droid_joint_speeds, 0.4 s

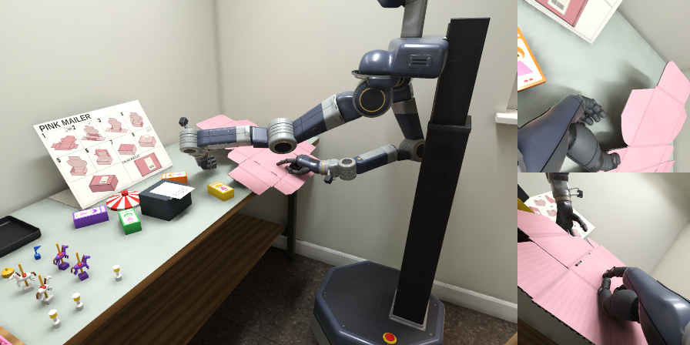R joints 1 -17 -47 89 -108 -43 100, 414 26 752, 74 4 -67, 67 8 74, 0, tips 33 77 95, 29 110 122, 6 40 64, -10 38 59, -22 37 55. L joints 10 64 41 26 16 -93 23, 652 190 861, -22 -95 -22, -71 0 71, 63, tips 15 -8 125, 21 -86 125, 4 -86 125, -12 -87 121, -26 -83 111. Torso joints 514. Base. Camera -108 1184 1324, 46 -79 -41, -87 -49 -2

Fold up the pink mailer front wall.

[0.00, 0.00, 0.00, 0.00, 0.00, 0.00, 0.00, 1.00, 0.000, 0.000, 0.000, 0.000, 0.000, 0.000, 0.000, 0.000, 0.000, 0.000, 0.000, 0.000, 0.000, 0.000, 0.000, -0.40, -0.16, 0.03, 0.39, 0.06, 0.03, 0.21, 0.34, 0.000, 0.000, 0.000, 0.000, 0.000, 0.000, 0.000, 0.000, 0.000, 0.000, 0.000, 0.000, 0.002, 0.003, 0.001, 0.000, 0.000, 0.000, 0.000]
